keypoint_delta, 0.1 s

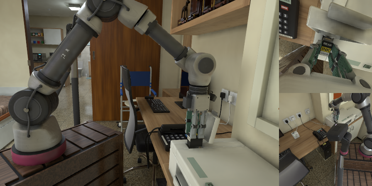R 213 278 617, 0 100 0, 12 0 -99, 31. Camera 471, 0 22 98, 100 -2 0

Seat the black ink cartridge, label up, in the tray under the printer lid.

R500513500501501494500501506
